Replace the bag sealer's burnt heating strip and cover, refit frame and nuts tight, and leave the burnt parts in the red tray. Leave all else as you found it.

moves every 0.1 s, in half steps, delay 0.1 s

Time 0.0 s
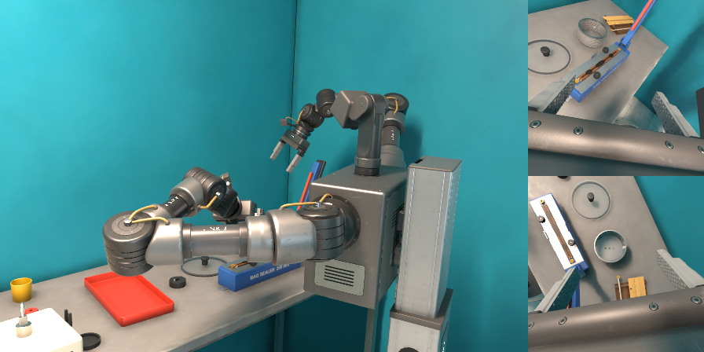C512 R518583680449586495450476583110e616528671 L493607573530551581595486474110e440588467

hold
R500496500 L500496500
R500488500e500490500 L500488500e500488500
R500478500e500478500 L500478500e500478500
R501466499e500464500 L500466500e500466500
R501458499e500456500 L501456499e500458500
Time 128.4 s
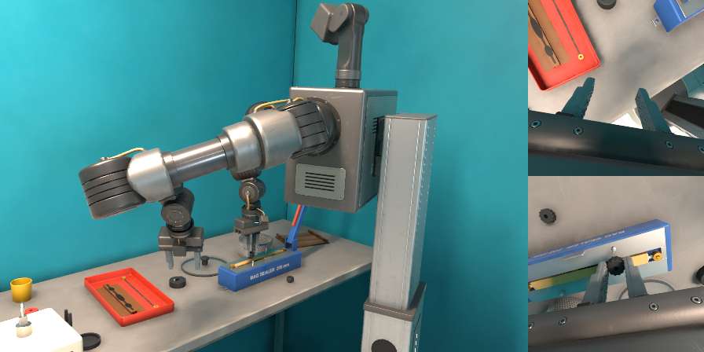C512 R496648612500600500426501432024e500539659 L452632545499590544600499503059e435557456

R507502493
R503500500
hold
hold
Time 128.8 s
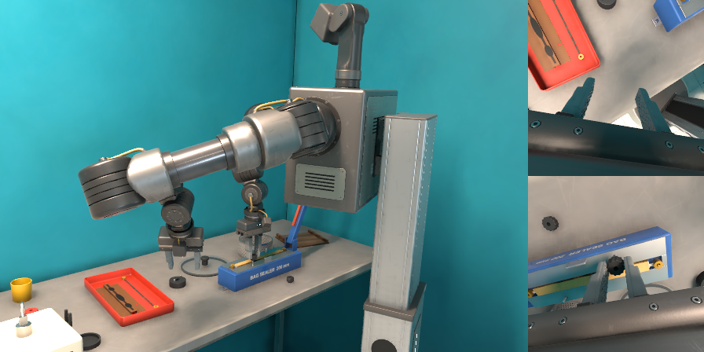C512 R497649610500600500426501432024e500541658 L452632545499590544600499503059e435557456

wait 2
R500504500
R500508500
R500512500
R500510500
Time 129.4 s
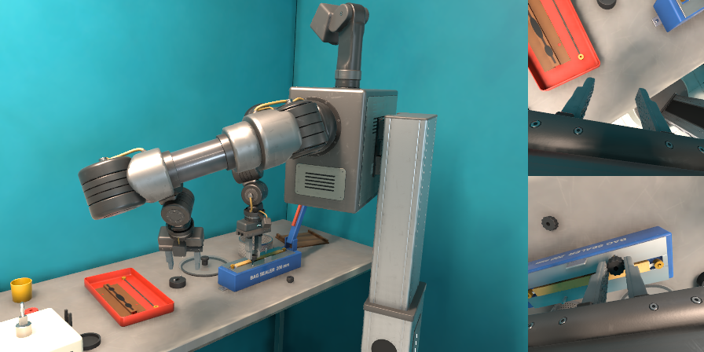C512 R497649610500600500426501432024e500541658 L452632545499590544600499503059e435557456

R500510500
R500510500
R500510500
R500510500
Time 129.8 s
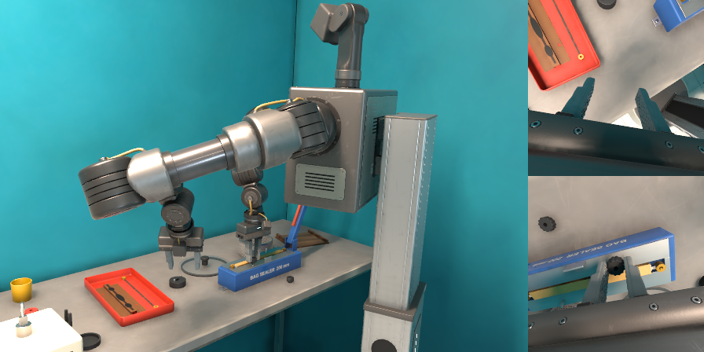C512 R497652610500600500426501432024e500543658 L452632545499590544600499503059e435557456

R500506500
hold
hold
R500504500500550500500e517528517
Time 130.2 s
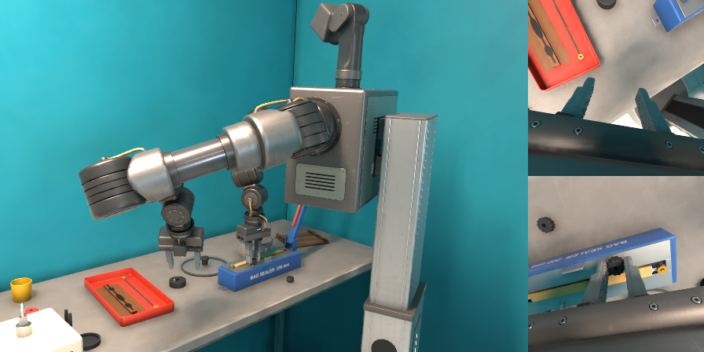C512 R497652610500600500426501432024e500544658 L453632545499590544600499503059e435557456

R500504500500598500500
R500504500499626501500
R500504500500628500500
R500504500500630500500
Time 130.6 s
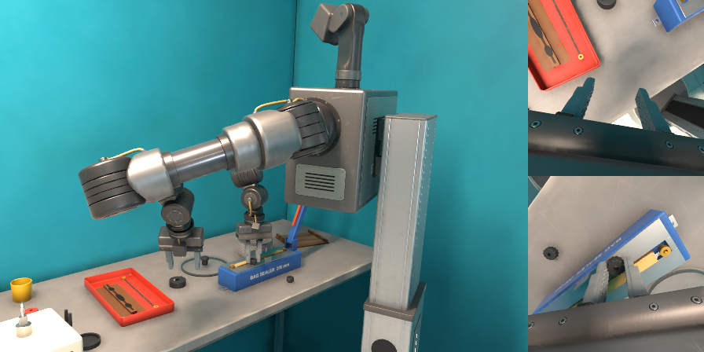C512 R497652610500600500402500480024e503549661 L453632545499590544600499503059e435557456

R500502500500628500500
R500502500500628500500
R500502500500628500500e512518508
R500502500500630500500
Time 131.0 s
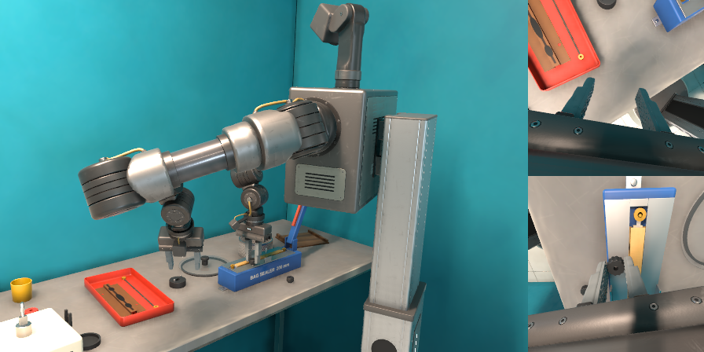C512 R497652610500600500430501571024e507554663 L452632545499590544600499503059e435557456

R500502500500630500500e506512500
R500502500500628500500e503506500
R500502500500628500500
R500502500500630500500
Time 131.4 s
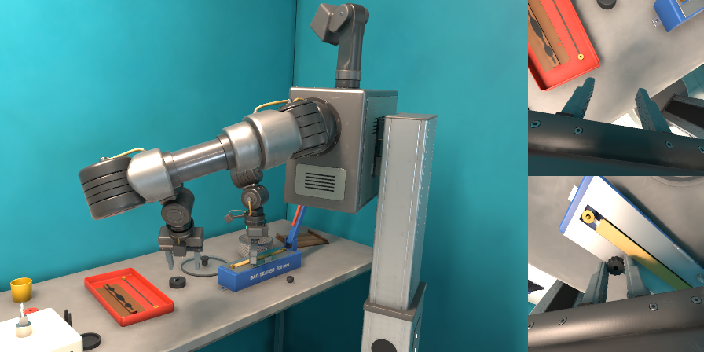C512 R497653610500600499512501599024e508556664 L452632545499590544600499503059e435557456

R500502500500630500500
R500502500500628500500e507516501
R500502500500628500500
R499502501500630500500e501504499
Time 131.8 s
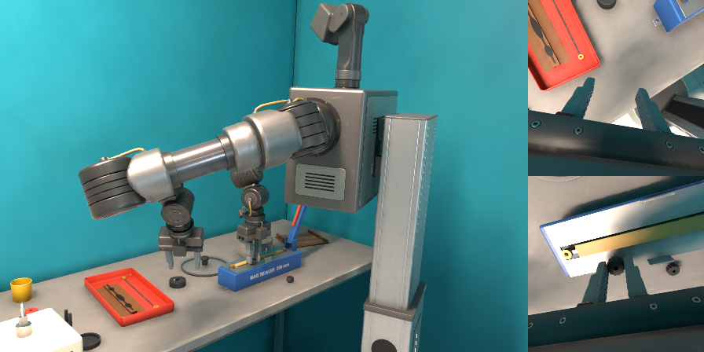C512 R497653610500600500578501562024e509559664 L453632545499590544600499503059e435557456

R500500500500630500500e494492497
R499500501500630500500e491486495
R500500500500628500500
R500500500500628500500e503506500
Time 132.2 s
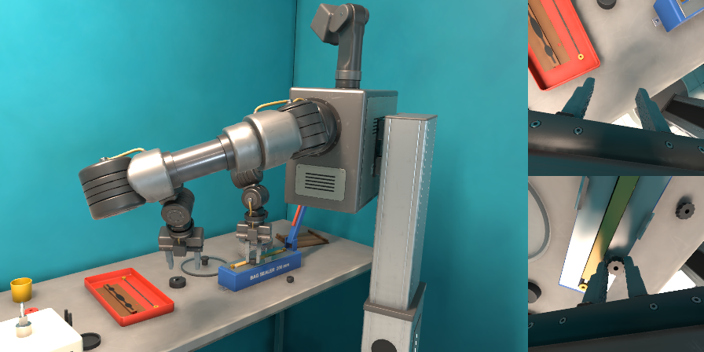C512 R497653610499600500597501477024e509558664 L453632545499590544600499503059e435557456

R500500500500626500500e496494499
R500500500500628500500
R500500500500620500510e501504501
R500500500500578500508
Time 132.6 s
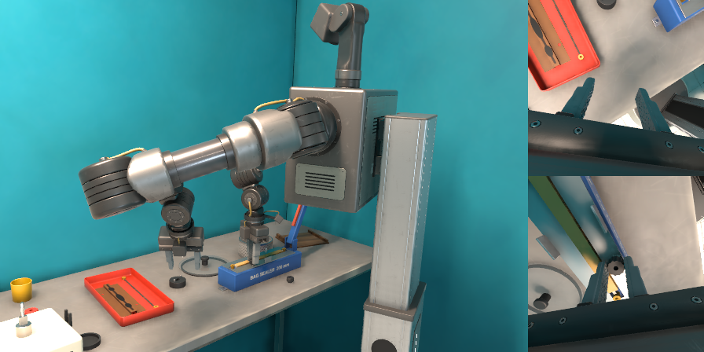C512 R497653610500600501533501406024e509559664 L452632545499590544600499503059e435557456

R500500500500532500500
hold
R501500501500492500500
R501500501500450500500
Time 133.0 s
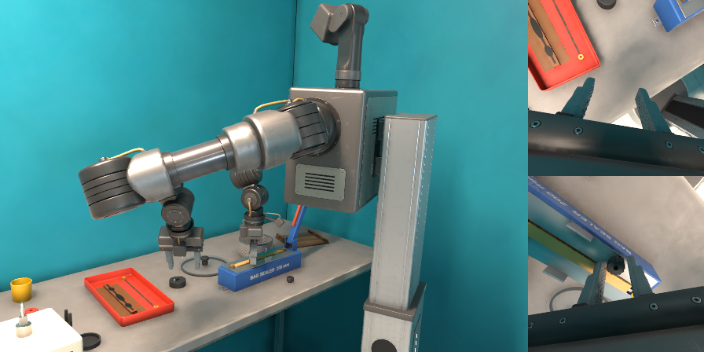C512 R497653610500600500510500400032e509559664 L452632545499590544600499503059e435557456

R500500500500404500500
R500500500500378500500e488480495
R500500500500374500500
R500498500500372500500
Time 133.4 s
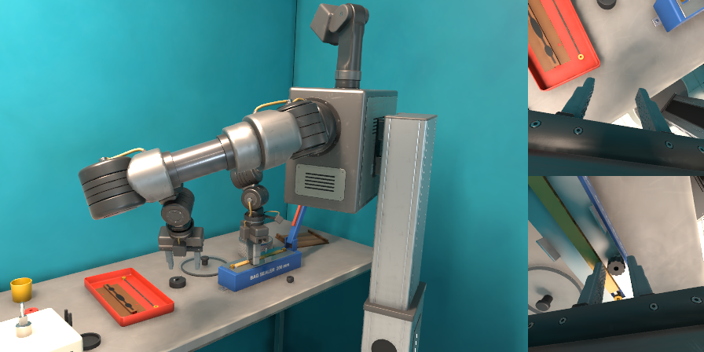C512 R497653610500600500560500420032e508558664 L452632545499590544600499503059e435557456

R500500500500374500500
R499500499500374500500e488480495
R500500500500372500500
R500498500500372500500
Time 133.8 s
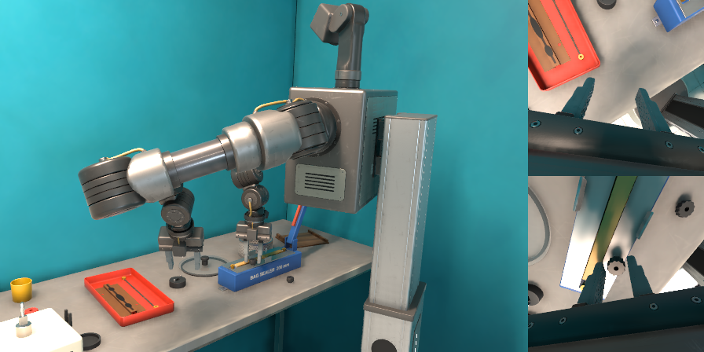C512 R497653610500600500600500496032e506554663 L452632545499590544600499503059e435557456

R500498500500372500500e490480494
R500500500500374500500
R500500500500374500500
R501500501500372500500e488480492
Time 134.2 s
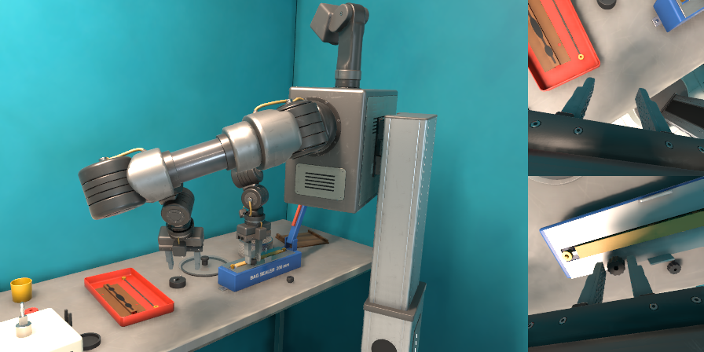C512 R497653610500600500566500575032e504550661 L452632545499590544600499503059e435557456

R500500500500372500500
R500500500500372500500e500500500
R500500500500374500500
R501500501500374500500
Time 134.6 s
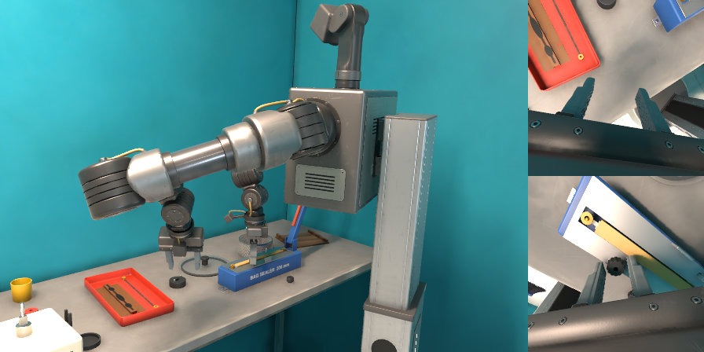C512 R497653610500600500481500598032e502547660 L452632545499590544600499503059e435558456

R500500500500372500500e500502500
R501500499500374500500
R501500499500372500500
R500498500500374500500e501502501
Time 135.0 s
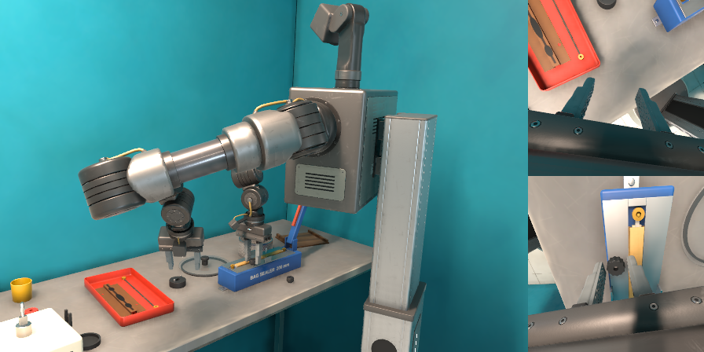C512 R497653610500600500412500547032e502548660 L452632545499590544600499503059e435558456

R501500501500374500500
R501500501500374500500
R499500501500380500468
R500500500501422499500
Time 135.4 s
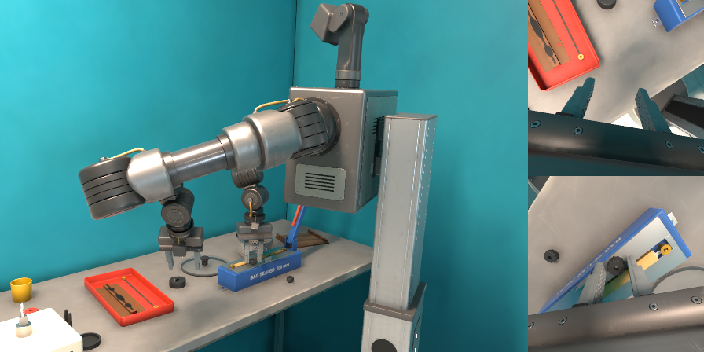C512 R497653610500600500408500462032e502547660 L452632545499590544600499503059e435557456

R500500500500468500500
R500500500500494500500
hold
hold
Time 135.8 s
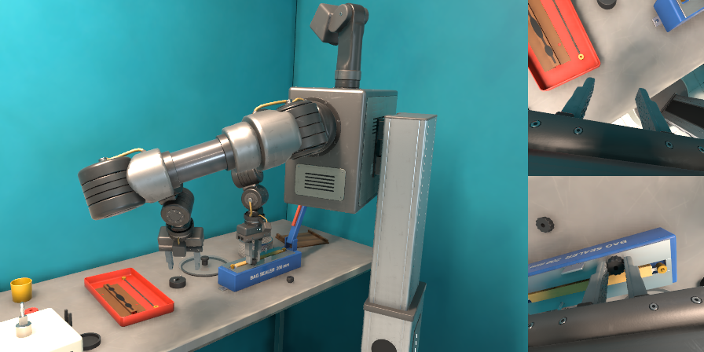C512 R497653610500600500426500432024e501546659 L452632545499590544600499503059e435557456

hold
R501500499500550500500
R501500499500600500500
R501500499500624500500
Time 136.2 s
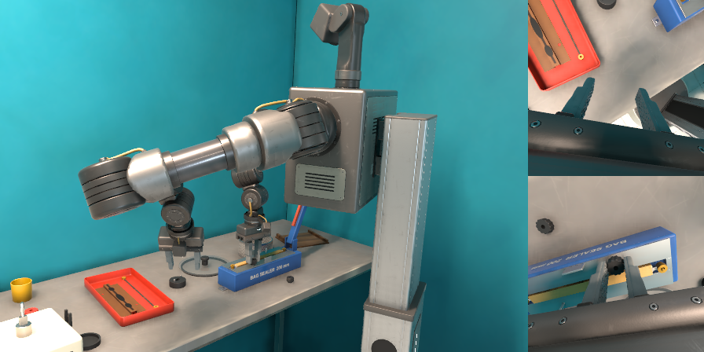C512 R497653610500600500419500441024e501546659 L452632545499590544600499503059e435557456

R501500499500626500500e510516509
R500500500500628500500
R500500500500628500500
R499500499500628500500
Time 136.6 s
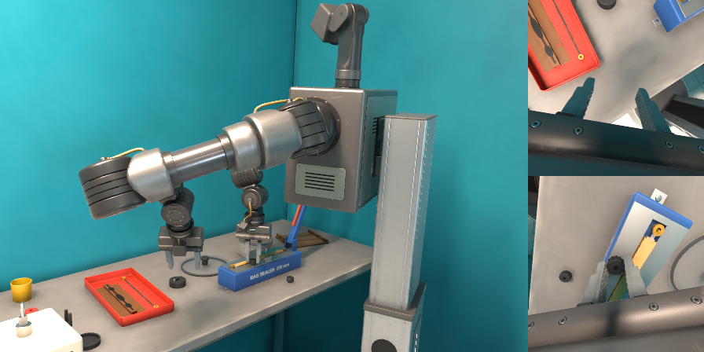C512 R497653610500600500403500525024e504550661 L452632545499590544600499503059e435557456

R499500499500628500500e509514508
R499500499499628501500
R499500499500626500500
R499500499500628500500
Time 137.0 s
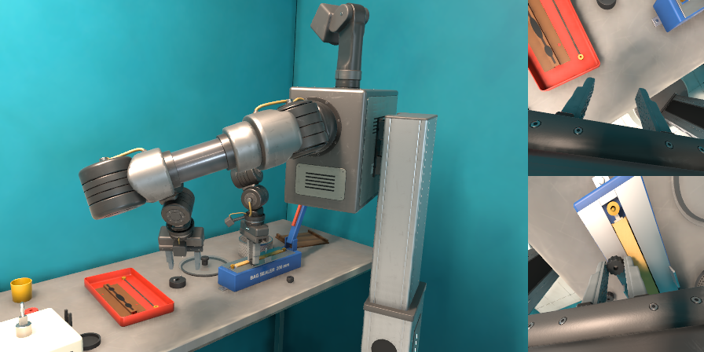C512 R497653610500600500458500591024e506554663 L453632545499590544600499503059e435557456

R497500500499628501500e512516505
R499500501499628501500
R499500501501626501500
R499500501501628501500
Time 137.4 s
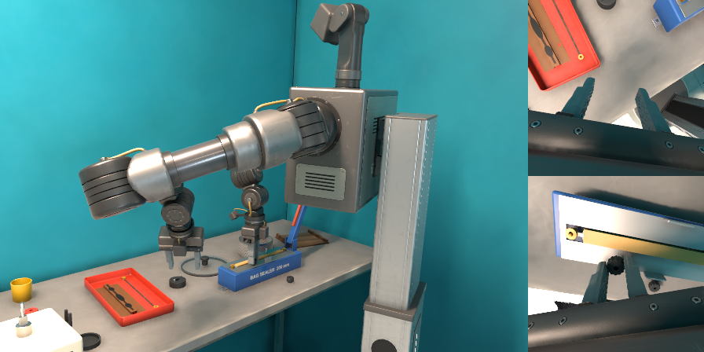C512 R497653610500600500545500589024e508558664 L453632545499590544600499503059e435557456

R499500501500628500500e500500500
R499500501500628500500e494490497
R499500501501626501500
R499500501501628501500e503508500
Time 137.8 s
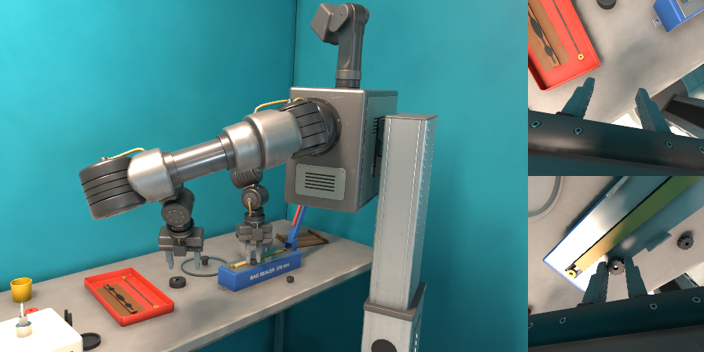C512 R497653610500600500598500521024e509559664 L453632545499590544600499503059e435557456

R500500503500626500500e494492497
R500500503500628500500
R500500503500628500500e503504500
R501500501500628500500e501502499
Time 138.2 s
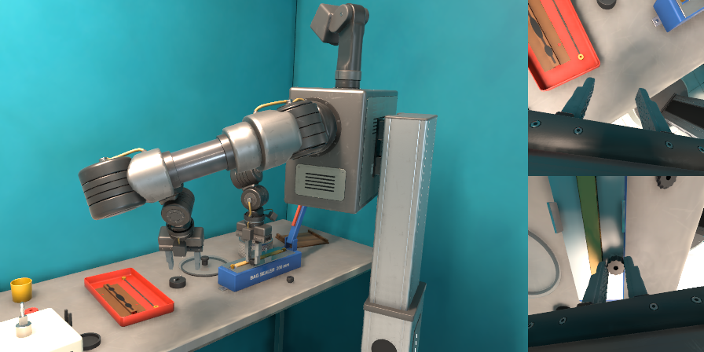C512 R497653610500600500578500437024e509559664 L453632545499590544600499503059e435558456

R501500501500620500510e493488496
R501500501500578500508
hold
hold
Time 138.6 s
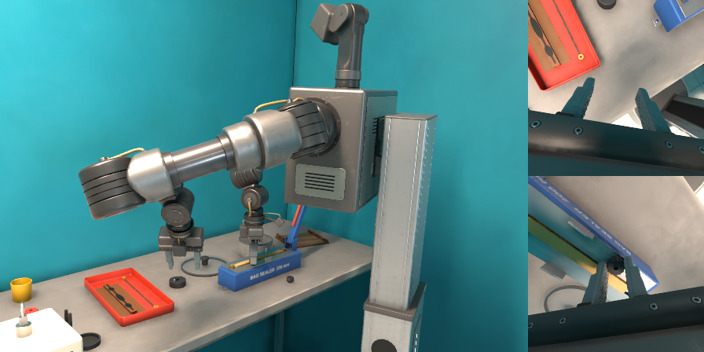C512 R497653610500600500512500401024e509558664 L452632545499590544600499503059e435557456

R500500500500492500500
R500500500500450500500
R500500500500404500500
R500500500500380500500e488482492
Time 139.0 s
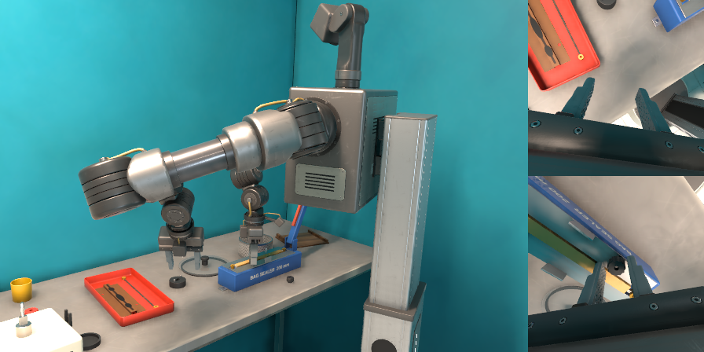C512 R497653610500600500522500403032e508558664 L453632545499590544600499503059e435557456

R499500499500374500500
R501500499500374500500
R500500500500372500500e490484494
R500498500500372500500
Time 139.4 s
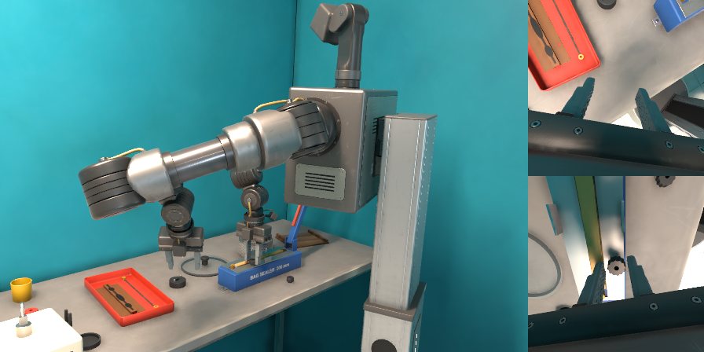C512 R497653610500600500589500454032e506555663 L452632545499590544600499503059e435557456

R501498501500374500500e488478492
R501500499500372500500
R500500500500372500500
R500500500500372500500e488480492
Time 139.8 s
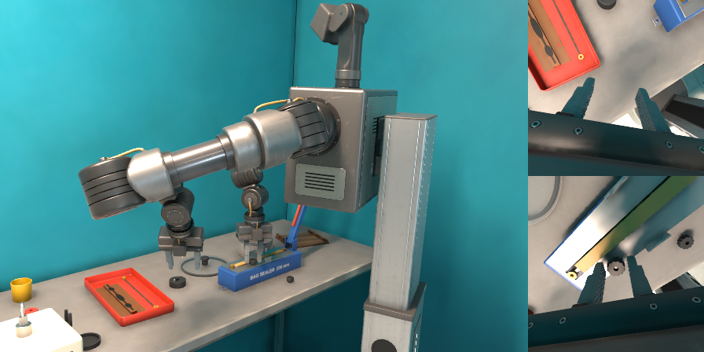C512 R497653610500600500592500540032e504551661 L452632545499590544600499503059e435557456

R499498501499374501500
R500500500500372500500e499498499
R500500500500374500500
R503500500500374500500
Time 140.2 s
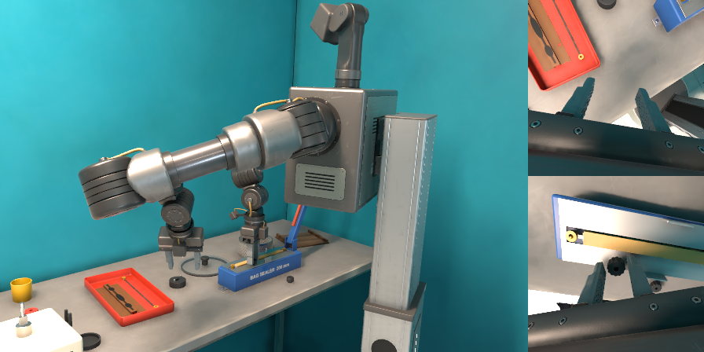C512 R497653610500600500526500597032e503548660 L452632545499590544600499503059e435557456

R500500500500372500500e500500503
R500500500500372500500
R501500501500374500500
R500498500500372500500e500500500
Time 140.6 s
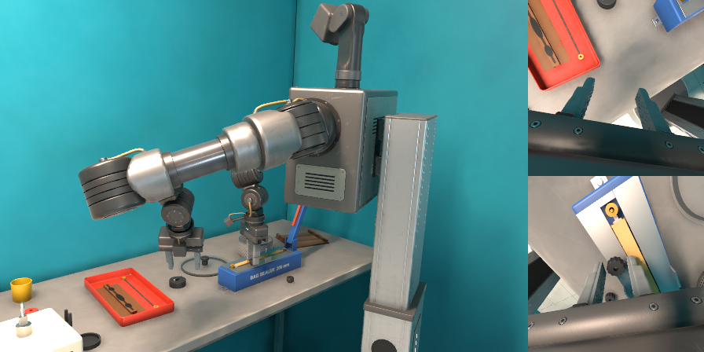C512 R497653610500600500441500581032e502548660 L453632545499590544600499503059e435558456

R500500500500372500500
R500500500500374500500
R500500500500372500500e501504501
R501500501500374500500
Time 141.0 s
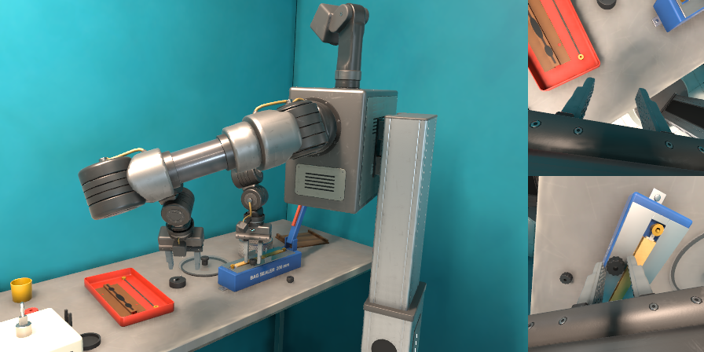C512 R497653610500600500400500505032e502547659 L452632545499590544600499503059e435558456

R501500501500382500468
R500498500500424500500
R501500499500468500500
hold
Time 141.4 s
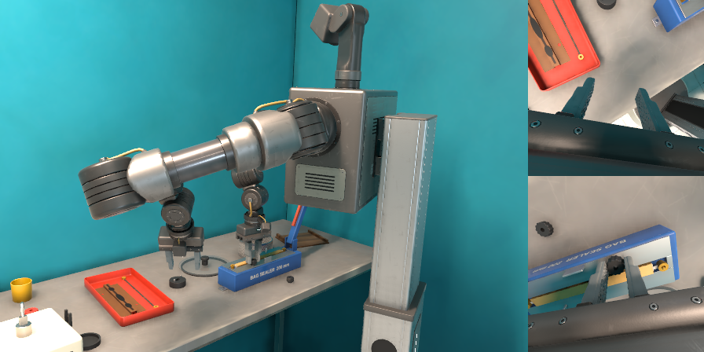C512 R497653610500600500425500434024e502547659 L452632545499590544600499503059e435558456

hold
hold
R501500499500548500500
R501500499499598499500
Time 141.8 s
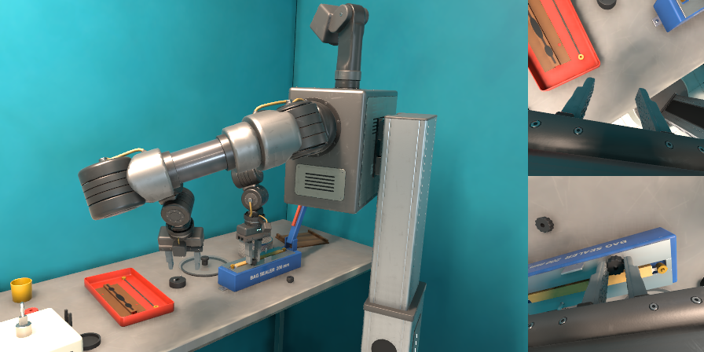C512 R497653610500600500420500440024e502547660 L452632545499590544600499503059e435558456

R501500499499626499500
R501500499500630500500
R501500499500630500500
R500500497500628500500
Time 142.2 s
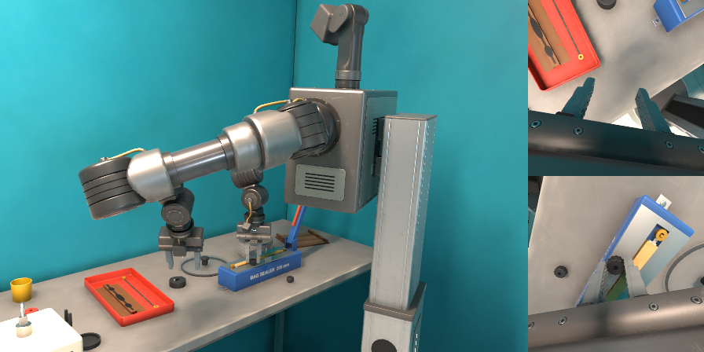C512 R497653610500600500401500514024e504551661 L452632545499590544600499503059e435558456

R499500499500626500500e510516506
R499500499500628500500
R499500499500628500500
R499500499500628500500
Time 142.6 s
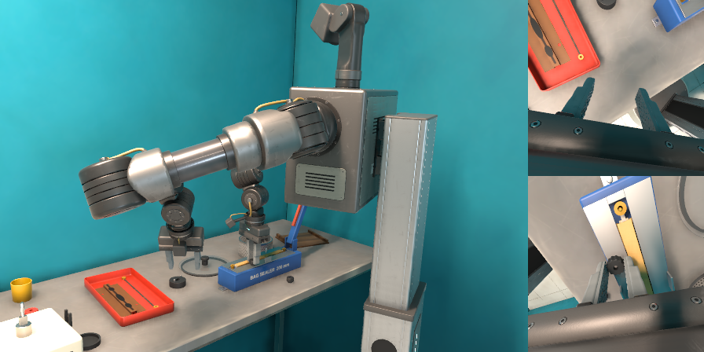C512 R498653610500600500449500586024e506554663 L453632545499590544600499503059e435557456

R499500499500626500500e510516506
R497502500499626501500
R497502500500626500500
R499502501500628500500e509512505
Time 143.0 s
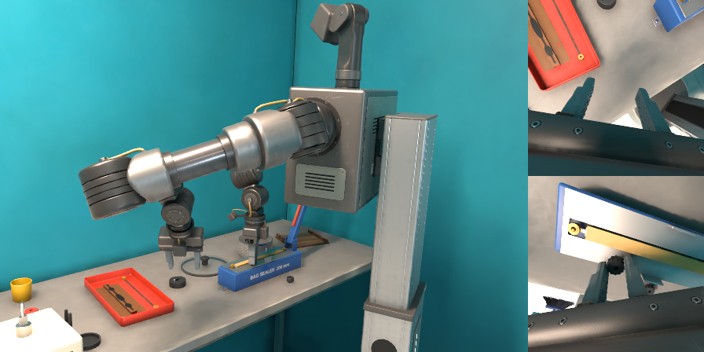C512 R498653610500600500535500594024e509558664 L453632545499590544600499503059e435557456

R499502501500628500500e497494500
R499502501500626500500
R499502501500626500500e503504503
R499502501501628501500e497498500
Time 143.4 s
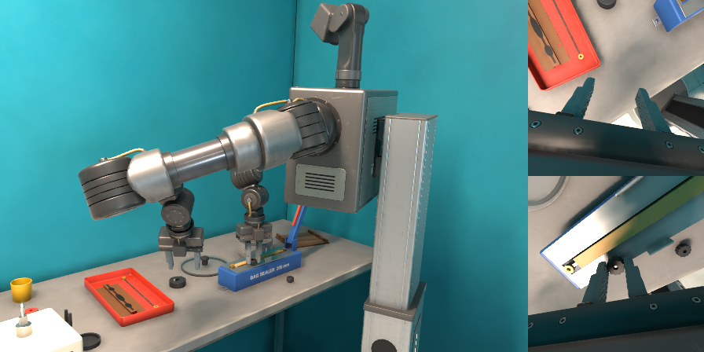C512 R497653610500600500595500533024e509559664 L452632545499590544600499503059e435558456

R500502503501628501500e494492497
R500502503501626501500
R500502503501628501500e504508501
R500502503500628500500e497494500
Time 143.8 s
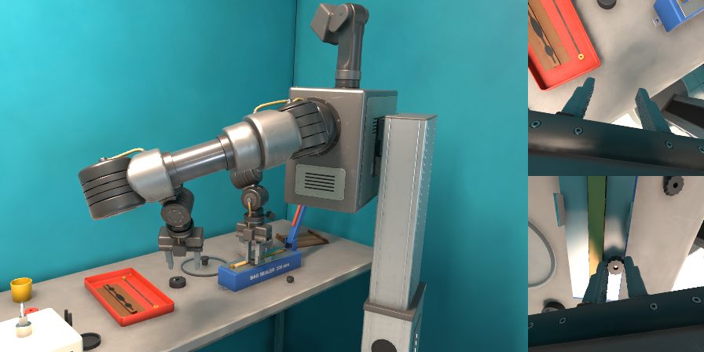C512 R497653610500600500585500447024e509559664 L452632545499590544600499503059e435557456

R500502503500628500500
R501502501500618500510e501504499
R501502501500578500508
R501502501500532500500
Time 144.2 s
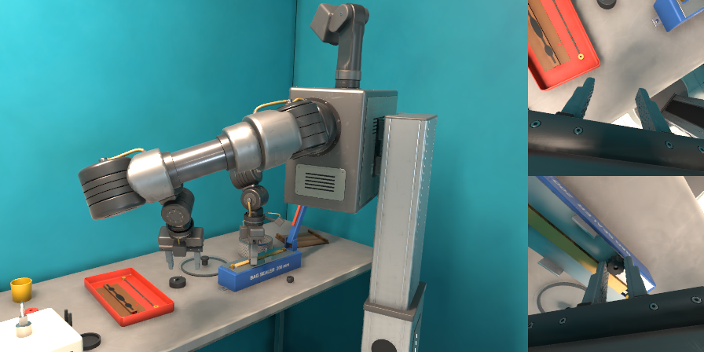C512 R497653610500600500516500401024e509559664 L452632545499590544600499503059e435558456

hold
R500498500500492500500
R500498500500450500500
R500500500500404500500
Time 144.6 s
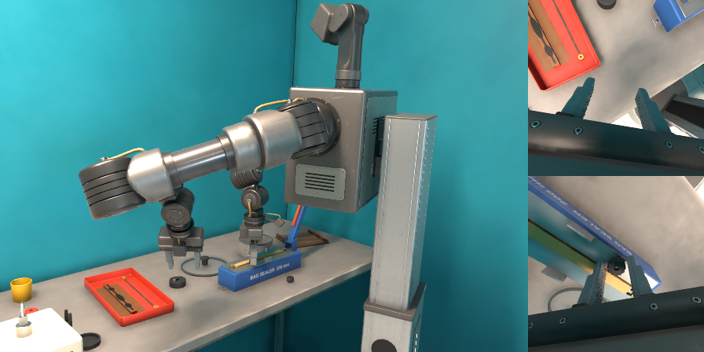C512 R497653610500600500514500401032e509560664 L453632545499590544600499503059e435558456

R500500500500378500500
R500500500500372500500e487480494
R501500499500372500500
R500500500500372500500
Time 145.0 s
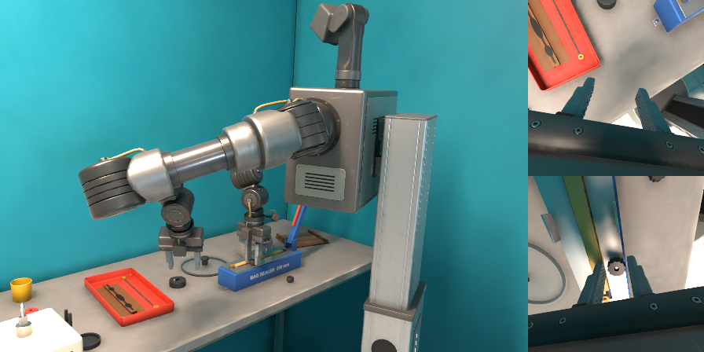C512 R497653610500600500583500444032e508557664 L453632545499590544600499503059e435558456

R500500500500374500500e490482494
R500498500500374500500
R501498499500374500500
R501500499500374500500e488480495
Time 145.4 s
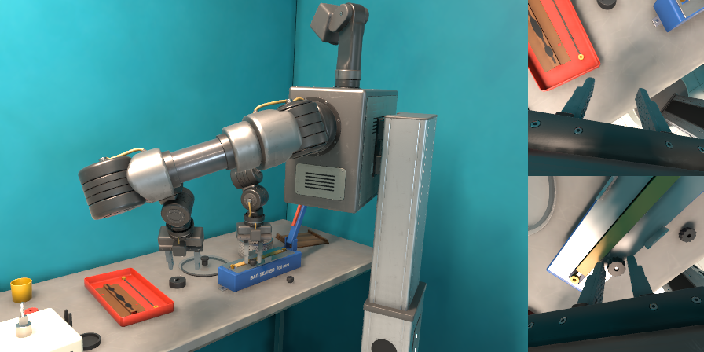C512 R497653610500600500595500530032e506553662 L452632545499590544600499503059e435557456

R500500500499372501500
R500500500499372501500
R500500500500372500500e487478491
R500500500500372500500e493490493
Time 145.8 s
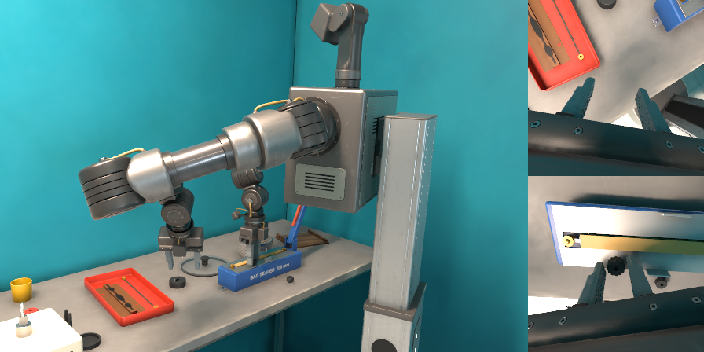C512 R497653610500600499537501593032e504550661 L452632545499590544600499503059e435558456

R500500500500372500500e500500500
R501500501500374500500
R500498500500372500500e497496497
R500500500500372500500e501504501
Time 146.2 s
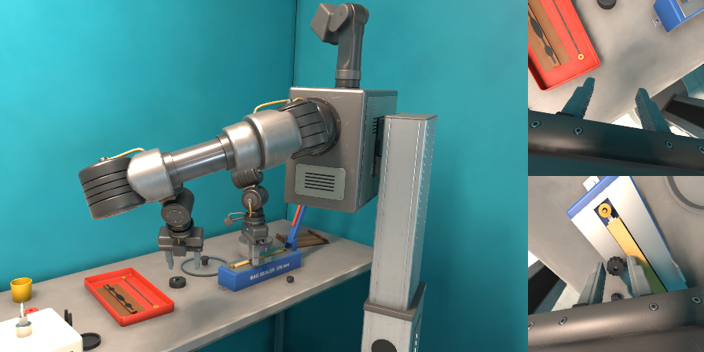C512 R497653610500600500451500587032e503548660 L452632545499590544600499503059e435557456

R500500500500374500500
R500500500500374500500e500500500
R500498500500372500500e501502501
R501500501500372500500
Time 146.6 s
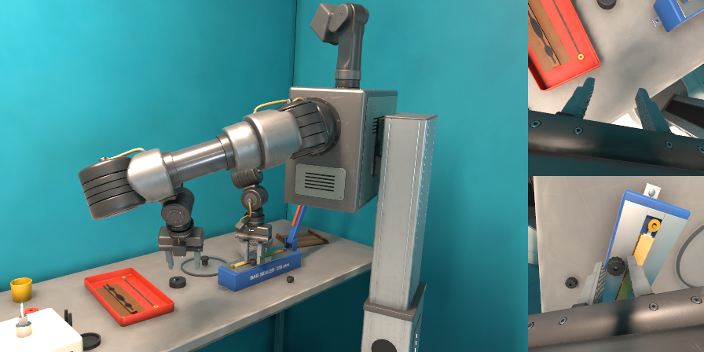C512 R497653610500600500401500516032e502548660 L452632545499590544600499503059e435557456

R500500500500372500500
R500500500500380500468
R500500500500422500500
hold
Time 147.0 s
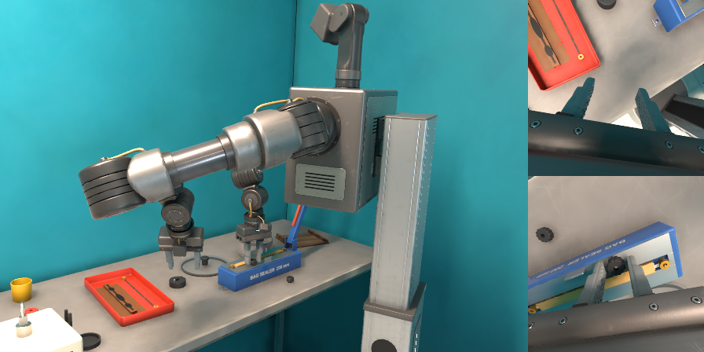C512 R497653610500600500423500437029e501547659 L452632545499590544600499503059e435558456

hold
R500500500500500500500
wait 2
R500500500500550500500e503506503
R500500500500600500500
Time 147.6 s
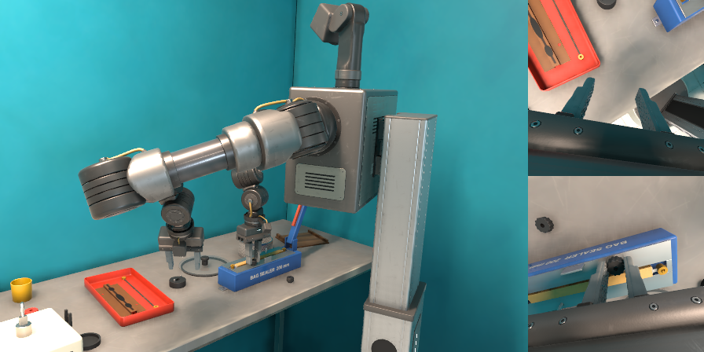C512 R497653610500600500426500432024e501546659 L452632545499590544600499503059e435558456

R500500500500626500500
R500500500500626500500e512518511
R500500500500628500500
R500500500500628500500
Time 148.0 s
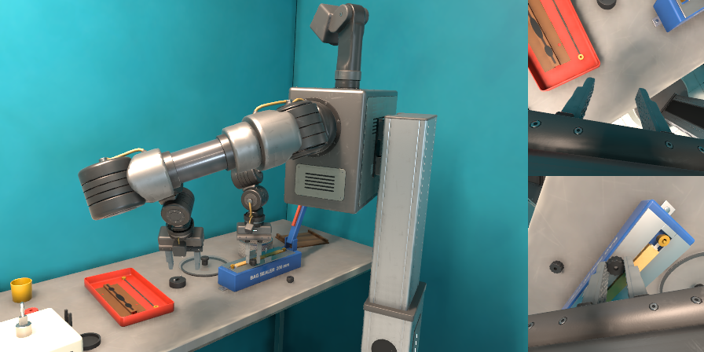C512 R497653610500600500400500503024e503550661 L452632545499590544600499503059e435558456

R500500500500628500500e512516511
R500500500500626500500
R500500500500626500500
R500500500500626500500
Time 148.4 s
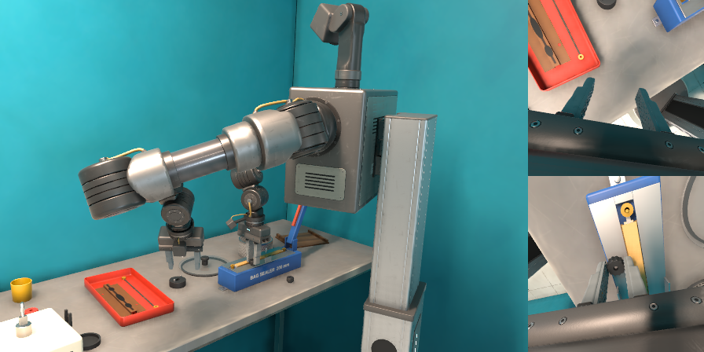C512 R497653610500600500440500580024e506553662 L452632545499590544600499503059e435558456

R500500500500628500500e510516506
R500500500500630500500
R499500501500628500500
R499500501500628500500
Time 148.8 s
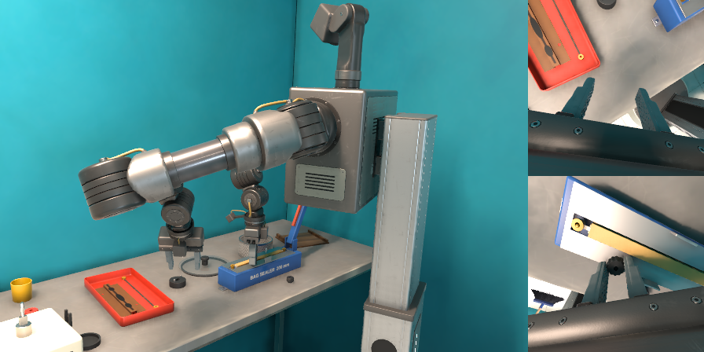C512 R497653610500600500524500597024e508557664 L453632545499590544600499503059e435558456

R499500501500626500500e509514502
R499500501501628501500e503506500
R499500501501628501500e494492497
R499500501500628500500
